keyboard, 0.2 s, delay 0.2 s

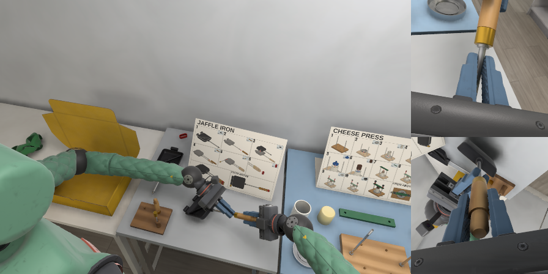R 147 946 503, -65 58 49, 0 64 -77, 21. L 91 991 546, 74 39 -55, -60 0 -80, 8. Base. Camera 1136, 0 72 70, 100 1 0

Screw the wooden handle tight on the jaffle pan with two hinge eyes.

R> w1 k15 e14 j11 x20 L> x8
